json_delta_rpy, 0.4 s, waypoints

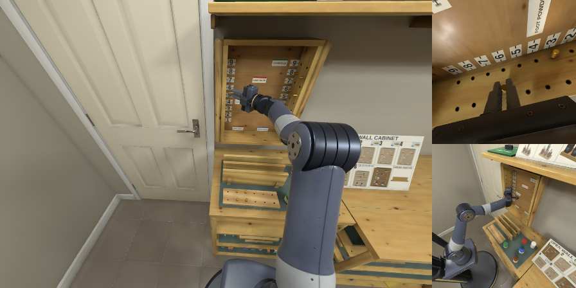R 725 275 1292, 54 84 0, 1 -1 -100, 10. Base. Camera 23 176 1563, 73 20 -65, 26 -97 0

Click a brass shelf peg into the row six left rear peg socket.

{"arm": {"position": {"x": 15.7, "y": 5.3, "z": -0.6}, "rotation": {"roll": -0.2, "pitch": -0.2, "yaw": -0.3}, "grip": 0.00}, "base": {"forward": 0.1, "left": -0.1, "turn_left": 0.0}}
